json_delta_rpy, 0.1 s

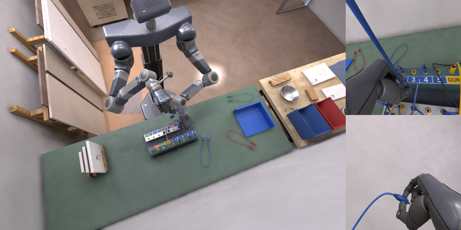R 577 -60 1425, 81 16 -56, 56 4 83, 0, tips 18 35 106, 19 56 107, 7 45 62, -10 43 56, -22 42 51. L 559 20 1010, 9 -28 -96, -89 -45 5, 0, tips 15 -36 125, 16 -56 126, 6 -43 74, -10 -40 66, -21 -39 59. Base. Camera 821 -166 2131, -32 13 -94, 35 94 1

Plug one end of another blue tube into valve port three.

{"left": {"thumb": {"thumb_x": 0.5, "thumb_y": -3.6, "thumb_z": -1.4}, "index": {"index_x": 0.5, "index_y": 4.2, "index_z": -1.5}, "middle": {"middle_x": 0.0, "middle_y": 0.0, "middle_z": -1.5}, "ring": {"ring_x": 0.0, "ring_y": 0.0, "ring_z": -1.5}, "little": {"little_x": -0.1, "little_y": 0.0, "little_z": -1.0}}}
